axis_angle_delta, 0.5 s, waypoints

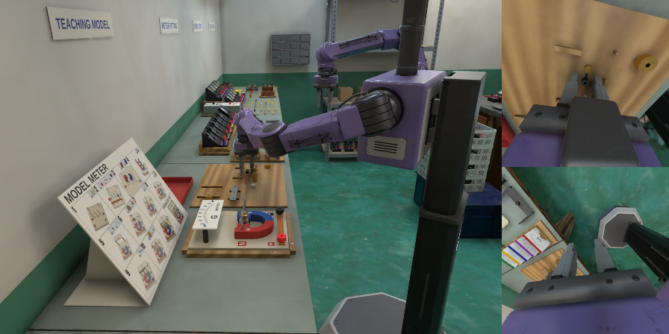R 420 -245 244, 0 0 -100, -97 -22 0, 35. L 606 74 14, 0 0 -100, -85 -53 0, 30. Base. Camera -219 1217 558, 54 -77 -35, -82 -57 -2

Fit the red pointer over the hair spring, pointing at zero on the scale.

right position: 0.0 0.0 0.0
left position: 0.0 0.0 0.0; rotation: -0.24 -0.97 0.04 0.2; gripper: 0.0
